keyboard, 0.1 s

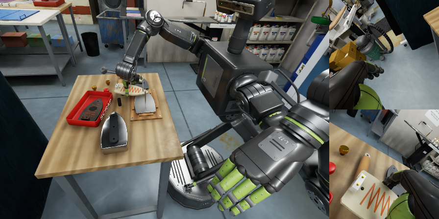R -165 504 748, -4 99 13, 4 -13 99, 78, tips 16 1 125, 24 95 126, 6 94 125, -10 42 56, -22 42 51. L 164 308 153, -1 100 0, 89 1 45, 96, tips 15 12 123, 21 -106 124, 4 -106 125, -13 -107 122, -28 -104 102. Base. Camera 1406, 4 65 76, 100 -6 0

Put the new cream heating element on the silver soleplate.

R> r2 k1 l1 x15
